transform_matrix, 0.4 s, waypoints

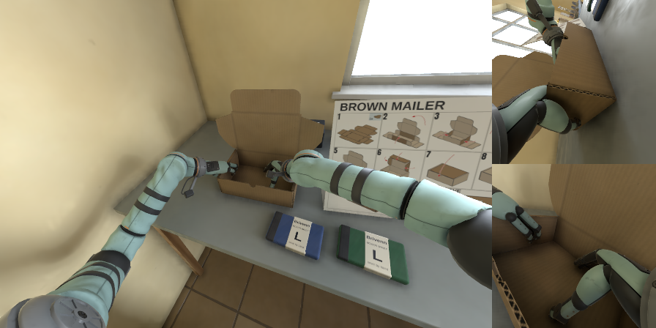R 589 223 16, -17 44 -88, 88 46 7, 81, tips 14 -7 102, 18 88 105, 3 91 105. L 561 364 24, 54 5 -84, -51 82 -27, 6, tips 7 -36 103, 17 -51 104, 4 -58 105. Base. Head 29 28. Camera 204 43 461, 63 42 -65, 46 -88 -12
right matrix: -0.439 0.883 -0.165 0.589 0.767 0.464 0.444 0.223 0.469 0.068 -0.881 0.016; gripper: 0.081; thumb: 0.014 -0.007 0.102; index: 0.018 0.088 0.105; middle: 0.003 0.091 0.105
left matrix: -0.673 -0.505 0.541 0.561 -0.571 0.819 0.054 0.364 -0.470 -0.272 -0.839 0.024; gripper: 0.006; thumb: 0.007 -0.036 0.103; index: 0.017 -0.051 0.104; middle: 0.004 -0.058 0.105
base: 0.000 0.000 0.000
head: 0.499 0.480

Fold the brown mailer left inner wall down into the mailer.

right matrix: -0.422 0.885 -0.196 0.587 0.776 0.464 0.427 0.223 0.469 0.028 -0.883 0.000; gripper: 0.069; thumb: 0.009 -0.006 0.102; index: 0.018 0.089 0.104; middle: -0.003 0.079 0.107
left matrix: -0.676 -0.503 0.538 0.564 -0.568 0.821 0.052 0.363 -0.468 -0.270 -0.841 0.011; gripper: 0.000; thumb: 0.014 -0.045 0.099; index: 0.017 -0.047 0.103; middle: 0.004 -0.055 0.104
